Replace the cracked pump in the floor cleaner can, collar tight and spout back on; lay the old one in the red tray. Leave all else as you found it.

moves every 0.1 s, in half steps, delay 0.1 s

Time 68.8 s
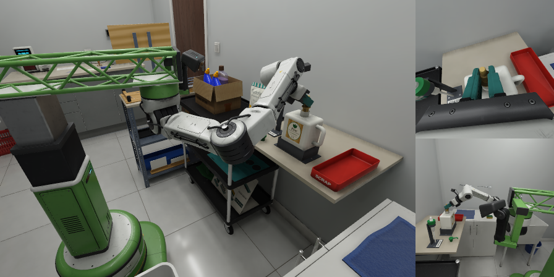C530 R602577452576558530537500407018e516571370

R500400500
R500396500
R500394500
R500392500
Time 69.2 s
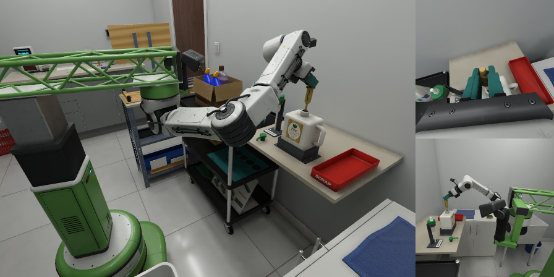C530 R602555452576558530537500407018e516559374

R501394496504504501500
R503404489512510507500
R510444464535528521500
R517486443556546534500
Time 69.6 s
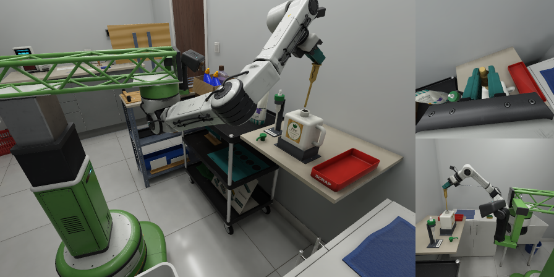C530 R604536447574561530522521405018e516549379

R520512432566556539500
R518522432566560539500
R519526430562562540500
R519528430560562541500
